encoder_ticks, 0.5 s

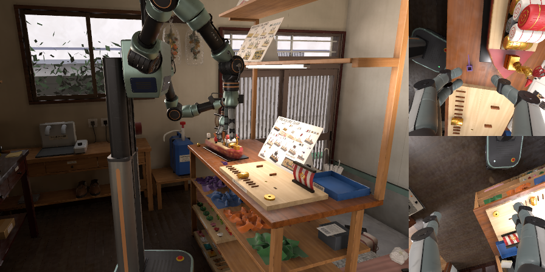R joints -28 137 122 116 -43 -58, 411 -362 362, 0 0 -100, 0 100 0, 126, tips 0 -75 146, 12 74 147, -12 74 147. L joints 4 19 103 20 -105 -148, 434 324 154, 1 -1 -100, 89 46 0, 52, tips 0 35 146, 12 -34 147, -12 -34 147. Torso joints 880. Base. Camera 335 -1398 593, -2 97 -24, 100 2 -1
1730,3602,3433,3371,1564,1390,126,0,-75,146,12,74,147,-12,74,147,2088,2264,3223,2281,851,365,52,0,35,146,12,-34,147,-12,-34,147,880,0,0,2048

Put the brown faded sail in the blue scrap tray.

1730,3602,3434,3370,1564,1392,126,0,-75,146,12,74,147,-12,74,147,2163,2502,3244,2544,787,434,52,0,35,146,12,-34,146,-12,-34,147,880,0,0,2048
